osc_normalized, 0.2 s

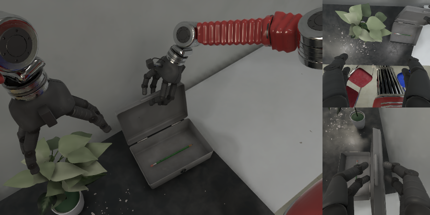R 670 -132 220, 12 57 -81, 99 -11 7, 33, tips 18 -25 146, 18 24 145, -18 26 146, -18 -24 145. L 492 144 445, 0 0 -100, 0 -100 0, 126, tips 18 74 147, 18 -74 147, -18 -74 147, -18 74 147. Camera 136 110 860, 57 -29 -77, -55 -83 -10

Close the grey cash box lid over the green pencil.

[-0.168, 0.017, 0.030, 0.004, -0.036, 0.010, 0.36, 0.000, 0.000, 0.000, 0.000, 0.000, 0.000, 0.000, 0.008, -0.005, 0.000, 0.000, 0.000, 0.000, 0.000, 0.000, 0.000, 0.000, 0.000, -1.00, 0.000, 0.000, 0.000, 0.000, 0.000, 0.000, 0.000, 0.000, 0.000, 0.000, 0.000, 0.000]
